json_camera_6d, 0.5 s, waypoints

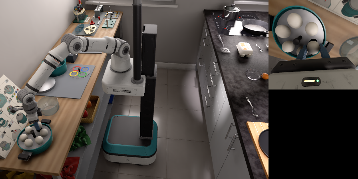R -569 208 1309, -1 76 65, -33 -61 72, 42. Base. Camera 1106, -1 -75 -66
{"arm": {"position": [-0.569, 0.208, 1.309], "rotation": [-0.943, 0.209, -0.260, -0.334, -0.613, 0.716], "gripper": 0.042}, "base": [0.000, 0.000, 0.000]}

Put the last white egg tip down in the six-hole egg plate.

{"arm": {"position": [-0.569, 0.224, 1.324], "rotation": [-0.943, 0.208, -0.261, -0.334, -0.612, 0.717], "gripper": 0.039}, "base": [0.000, 0.000, 0.000]}
